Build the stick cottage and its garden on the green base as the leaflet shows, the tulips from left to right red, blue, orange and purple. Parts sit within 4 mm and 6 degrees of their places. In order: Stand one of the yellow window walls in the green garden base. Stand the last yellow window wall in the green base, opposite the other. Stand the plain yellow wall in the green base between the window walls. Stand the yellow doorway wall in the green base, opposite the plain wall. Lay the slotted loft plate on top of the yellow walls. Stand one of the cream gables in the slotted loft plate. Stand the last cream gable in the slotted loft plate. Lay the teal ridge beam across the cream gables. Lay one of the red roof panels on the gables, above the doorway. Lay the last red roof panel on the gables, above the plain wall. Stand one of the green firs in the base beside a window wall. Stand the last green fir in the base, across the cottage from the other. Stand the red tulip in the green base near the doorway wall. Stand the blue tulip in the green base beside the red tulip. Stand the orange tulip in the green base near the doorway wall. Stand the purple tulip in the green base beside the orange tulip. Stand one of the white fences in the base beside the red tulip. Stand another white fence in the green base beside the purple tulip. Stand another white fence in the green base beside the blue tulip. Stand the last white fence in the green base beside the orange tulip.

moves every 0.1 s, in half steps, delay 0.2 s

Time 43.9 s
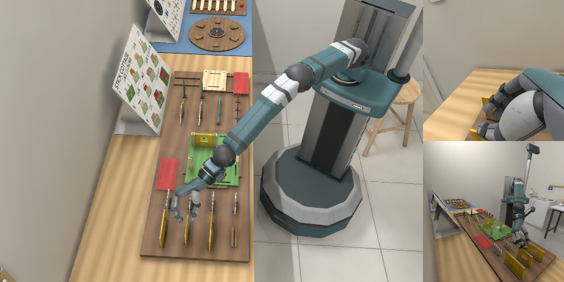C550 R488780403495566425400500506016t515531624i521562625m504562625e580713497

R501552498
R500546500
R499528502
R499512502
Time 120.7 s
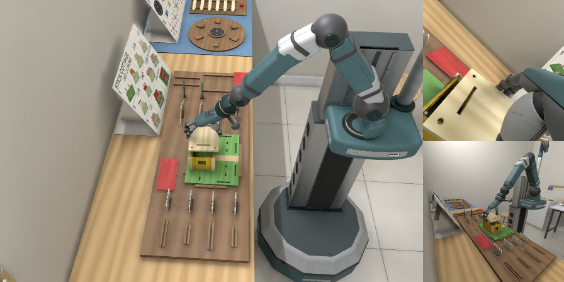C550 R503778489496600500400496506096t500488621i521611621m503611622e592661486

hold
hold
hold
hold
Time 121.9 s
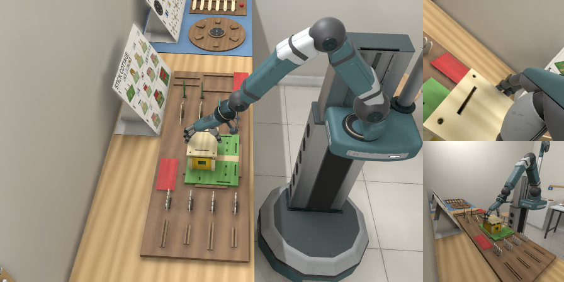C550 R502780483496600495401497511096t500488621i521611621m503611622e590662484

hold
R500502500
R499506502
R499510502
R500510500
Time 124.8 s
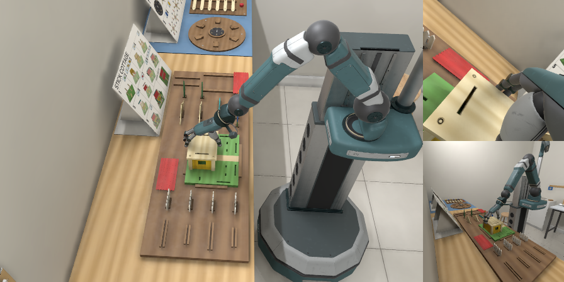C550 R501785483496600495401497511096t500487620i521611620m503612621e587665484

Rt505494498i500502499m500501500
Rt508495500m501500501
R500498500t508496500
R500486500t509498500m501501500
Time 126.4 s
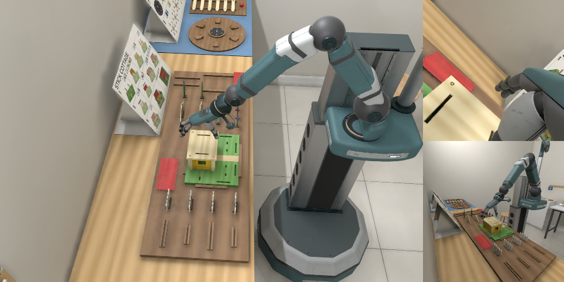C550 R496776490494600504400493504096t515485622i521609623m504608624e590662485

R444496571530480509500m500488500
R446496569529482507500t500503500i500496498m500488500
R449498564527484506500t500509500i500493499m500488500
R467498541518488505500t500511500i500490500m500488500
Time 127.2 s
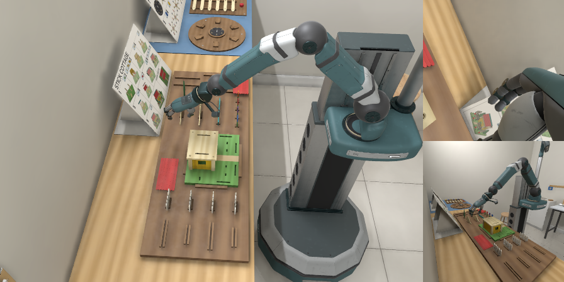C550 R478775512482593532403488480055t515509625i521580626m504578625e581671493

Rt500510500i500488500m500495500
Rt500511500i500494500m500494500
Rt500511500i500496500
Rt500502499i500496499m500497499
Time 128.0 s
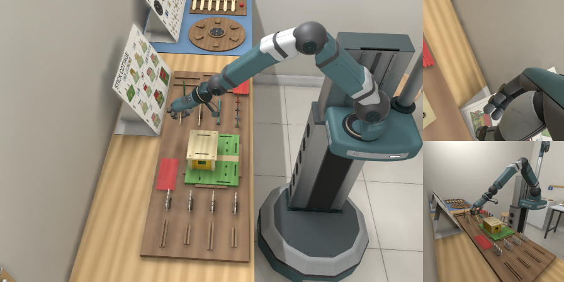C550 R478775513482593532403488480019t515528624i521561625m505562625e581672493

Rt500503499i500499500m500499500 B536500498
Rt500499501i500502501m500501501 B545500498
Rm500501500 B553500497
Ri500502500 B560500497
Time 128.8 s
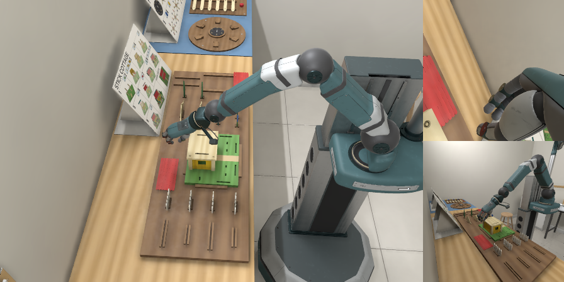C550 R476775478482593532403488481016t515531625i521562625m504562625e579672460

B567500496
B563500497
B557500497
B548500497
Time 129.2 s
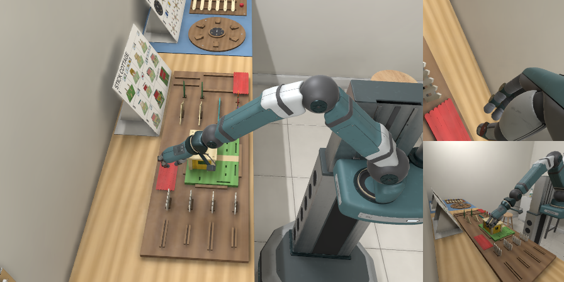C550 R474775451483593532402488482016t515531625i521562625m504562625e577672432

B540500498
B529500499
B518500499
hold
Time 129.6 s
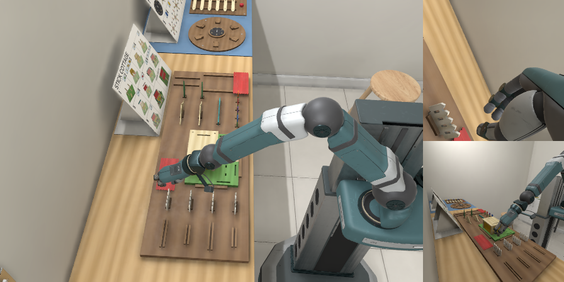C550 R473775433483593533402488483016t515531625i521562625m504562625e576672412

hold
hold
hold
B500500500
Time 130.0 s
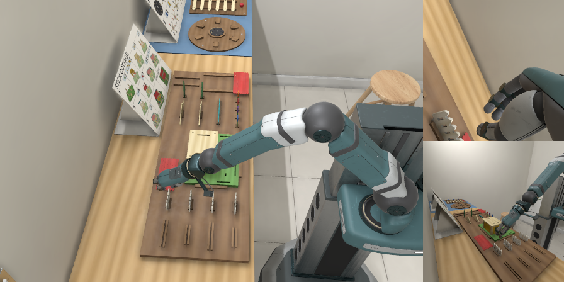C550 R473775431483593532402488483016t515531625i521562625m504562625e575672408

B500500495
B501500484
B502500468
R501500503 B503500453
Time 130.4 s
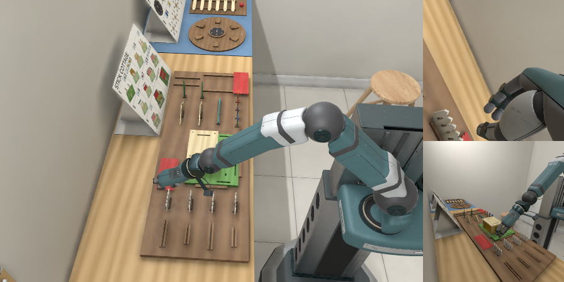C550 R473775432483593533402488484016t515531625i521562625m504562625e575672408

B504500440
R501500503 B505500431
B505500426
R500500500500500500500 B505500425
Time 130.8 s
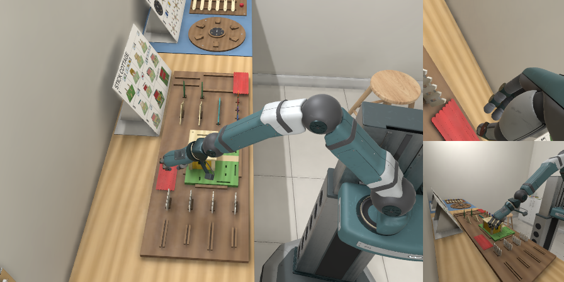C550 R476775450487593535401488495016t515531625i521562625m504562625e575672414

B504500428
B504500435
B503500445
B503500458
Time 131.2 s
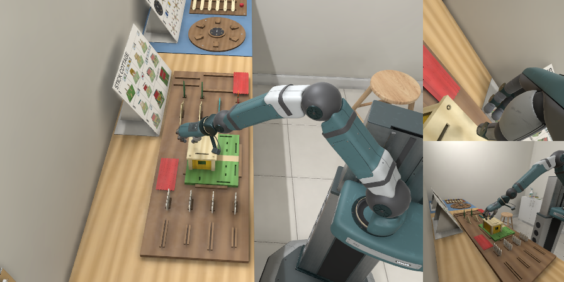C550 R490775485496593537403488519016t515531625i521562625m504562625e577672426

B502500473
R501500498
R499500497
hold
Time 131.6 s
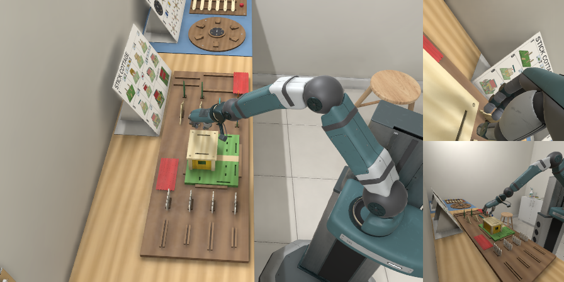C550 R499775499500593537405488529016t515531625i521562625m504562625e580672432

hold
hold
hold
R498500506
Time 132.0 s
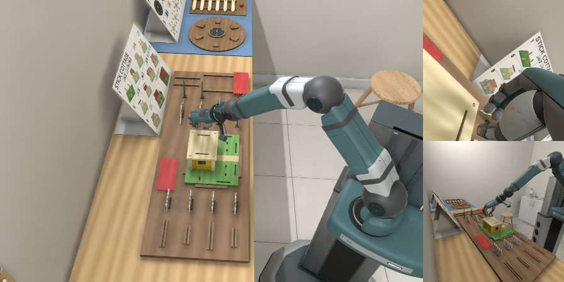C550 R499775499500593537405488529016t515531625i521562625m504562625e580672432

R494506527507496497500
R487514561516490494500
R483522600528486490500
R485530625535482488500
R492534637540482484500
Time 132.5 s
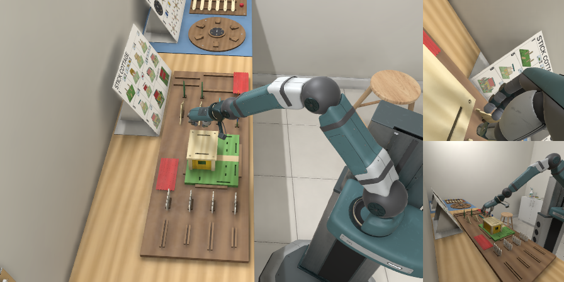C550 R497776505501591542404489526016t515531625i521562625m504562625e578675435

R502534632538482483500
R508530612535486485500
R510522582527490489500
R507512546516494494500
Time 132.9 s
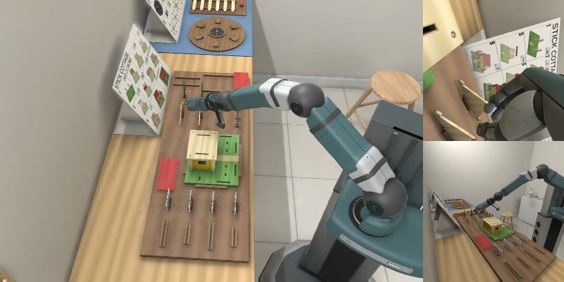C550 R496783532504577563401496511016t515531625i521562625m504562625e574692447

hold
hold
hold
hold
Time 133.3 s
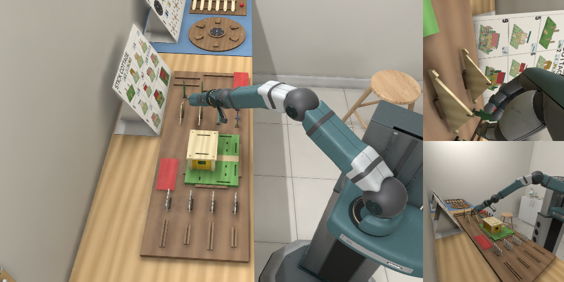C550 R497786544505569572400500506016t515531625i521562625m504562625e574700451

hold
hold
R502500501
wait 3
R500522500
R500546500
R500558500
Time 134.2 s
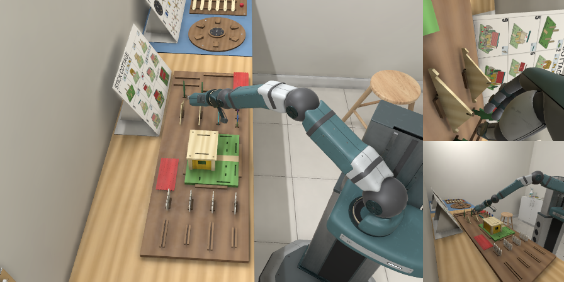C550 R497785544505569573400500506016t515531625i521562625m504562625e574700452

R500550500502500501500
R500530500
hold
hold
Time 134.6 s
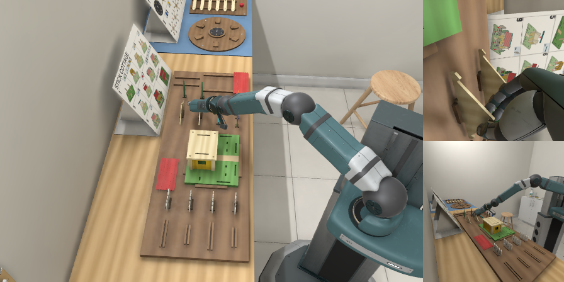C550 R497795544504568573400500506016t515531625i521562625m504562625e573706453

hold
Rt500507499i500496500m500495500
hold
Rt500506500i500496500m500495500
Rt500504500i500495500m500495500
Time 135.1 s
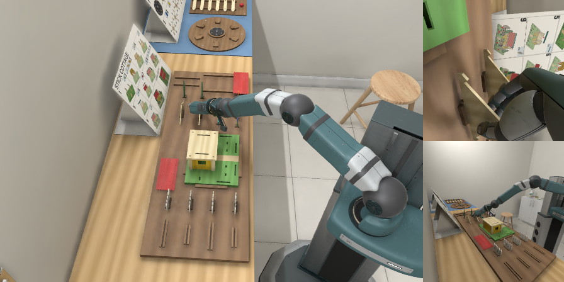C550 R497797544504568573400499506011t515535624i521560625m504560625e573707453

Rt500503500m500495500
Ri500495500m500495500
Rt500499500i500495500m500501500
Rt500503499i500499499m500499499
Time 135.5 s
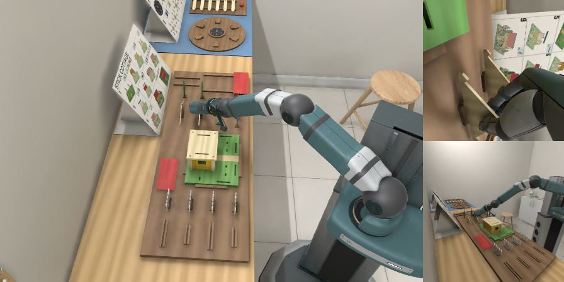C550 R497797544504568573400499506002t515538625i521555625m504555626e573707453

Rt500509497i499497498m500498498
Rt501514495i499495497m500495498
R500492500i499494497
R500478500
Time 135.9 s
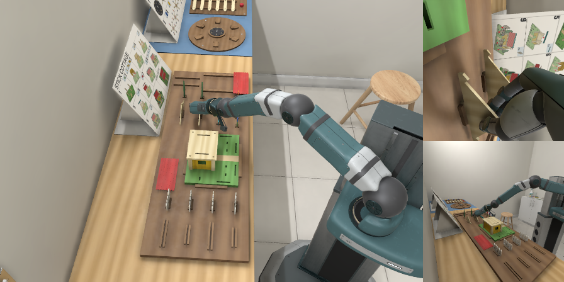C550 R497797544504568573400499506000t515539624i521554625m504554625e573707453

R500452500
R501424498i500493498
R501404498
R501396496
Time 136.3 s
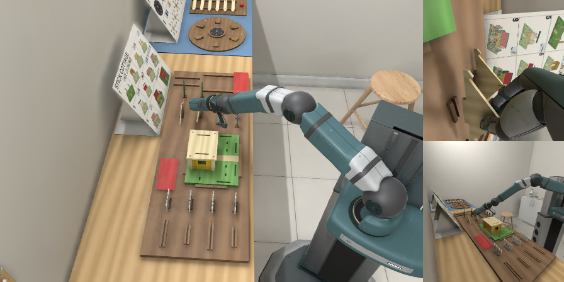C550 R497790544504568573400499506000t515540624i520555625m504554625e573704453

R494408477498496499500
R484436441498492499500
R476466414500488500500
R473488402500486500500
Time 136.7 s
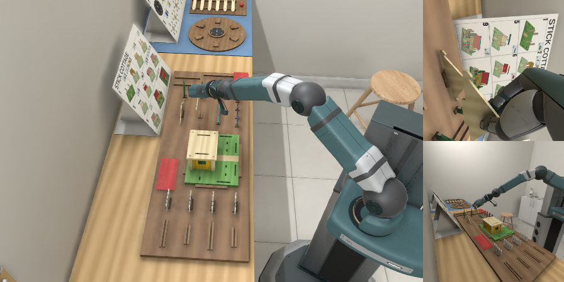C550 R496770541503568573400500505000t515540624i521555625m504554625e576691448

R472498399500486500500
R471500396500486500500
R473500394500484500500
R471500393498484499500
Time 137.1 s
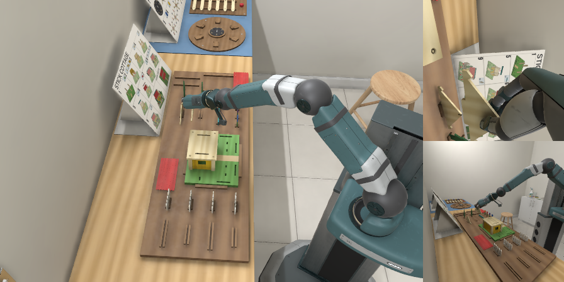C550 R490768520496568573400499495000t515540624i521555625m504554625e576681439

R470500395498484499500
R470500395498484499500
R477500417500486500500t501510497
R489500456
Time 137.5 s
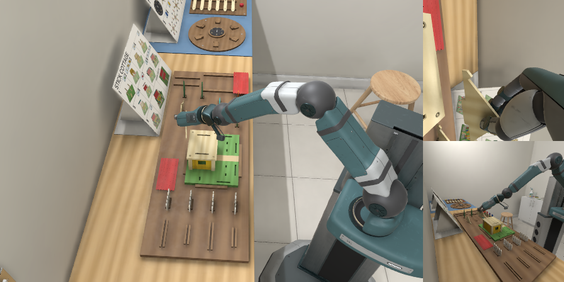C550 R484768499488568572401500483000t515540624i521555625m504554625e575674430

hold
hold
hold
R498500499
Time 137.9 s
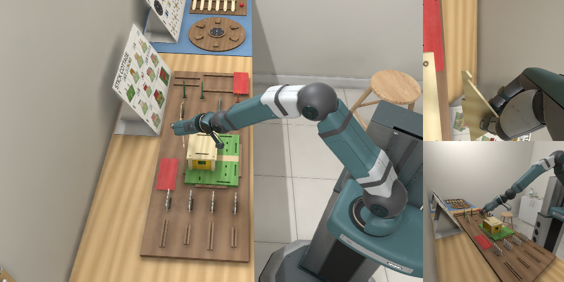C550 R482768491484568572402500479000t515540624i521554625m504554625e575672426

hold
R497502501
R498500499
R498500499
hold
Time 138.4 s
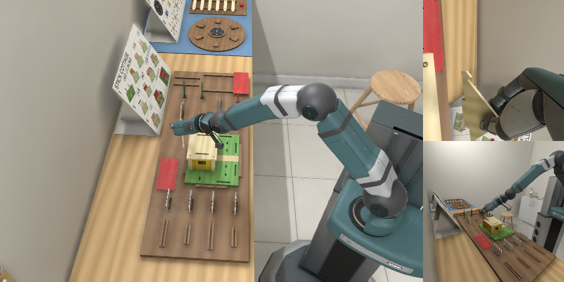C550 R482768490484568572402500479000t515540624i521554625m504554625e575672426

hold
B500500503
B500500513
B500500529
R499500497 B500500545
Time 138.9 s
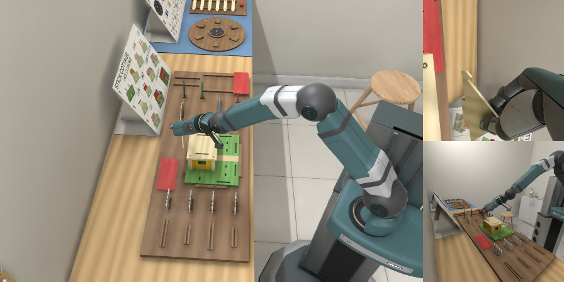C550 R481768490484568572402500479000t515540624i521554625m504554625e574672426

B500500558
R499498497 B500500567
B500500573
B500500575
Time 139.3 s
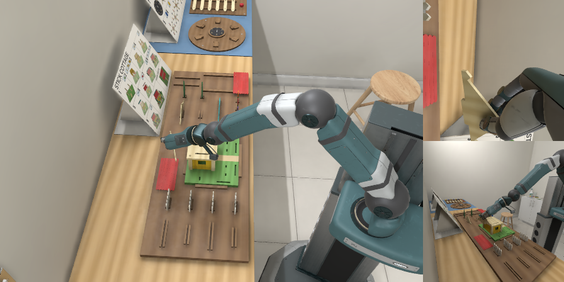C550 R472768471476568569405500467000t515540624i521554625m504554625e572672418

B500500573
R500500500500500500500 B500500568
B500500560
B500500548
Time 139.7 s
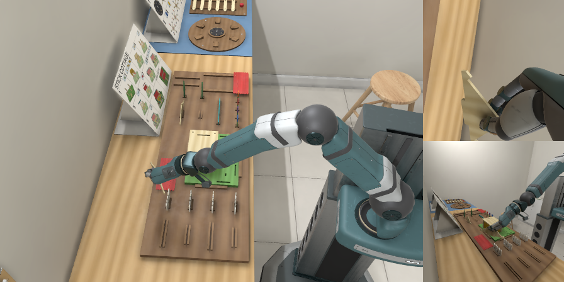C550 R462768435462568562414500448000t515540624i521554625m504554625e571672405

R500500500 B500500533
B500500518
R501500503 B498500505
R501500503 B494500500
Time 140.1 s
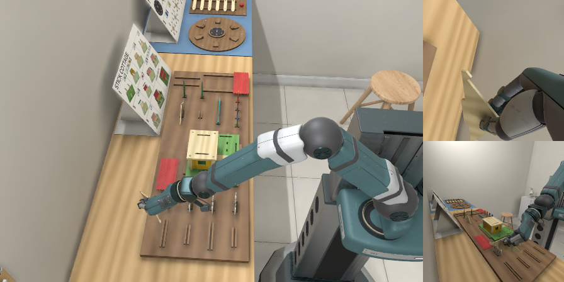C550 R460768410453568556423500436000t515540624i521554625m504554625e572672395

B489500499
B483500499
B477500499
Rt500510496 B471500500
